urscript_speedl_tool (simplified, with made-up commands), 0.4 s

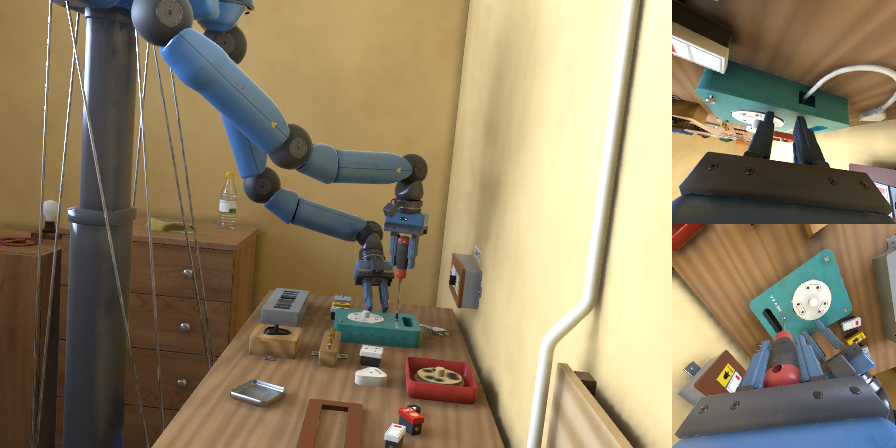R 187 301 1631, 0 100 1, -92 0 39, 33. L 142 429 1691, 12 70 -70, 99 0 17, 29. Base. Camera 489, 1 14 99, 100 -9 0

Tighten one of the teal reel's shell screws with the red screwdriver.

right: speedl(in_tool([0.001, 0.001, -0.001, -0.02, 0.00, -2.17]), a=5)
right: rq_move(255)
left: speedl(in_tool([0.000, 0.000, 0.000, 0.00, 0.00, 0.00]), a=5)
left: rq_move(176)
set_base([0.000, 0.000, 0.000])
